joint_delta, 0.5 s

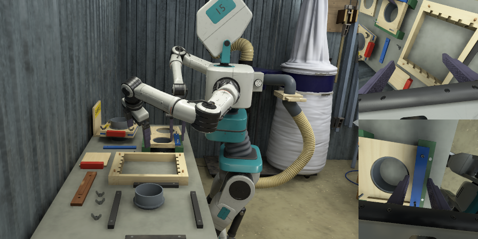R joints 111 11 -118 124 -84 60 3, 287 -33 60, 0 -1 -100, -98 -22 0, 47. L joints 53 81 -41 107 -65 87 -109, 396 316 184, 5 -51 -86, -70 60 -39, 128. Torso joints 361. Base. Camera 47 1546 608, 14 -95 -27, -99 -16 4

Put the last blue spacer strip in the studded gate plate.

R507504506502510504495500 L760334217459477482493500 T494 B500500500
